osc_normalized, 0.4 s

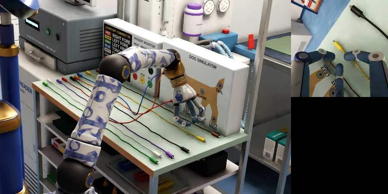R 583 52 56, 11 -51 -85, -16 84 -52, 22, tips 0 -19 133, 16 10 133, -17 10 133. Base. Camera -536 -1068 842, 57 72 -40, 80 -60 5

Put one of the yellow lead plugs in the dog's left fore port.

[0.023, -0.048, -0.102, 0.026, 0.027, -0.134, 0.69, 0.000, 0.000, 0.000, 0.000, 0.000, 0.000, 0.000, 0.000, 0.000, 0.000, 0.000, 0.000]
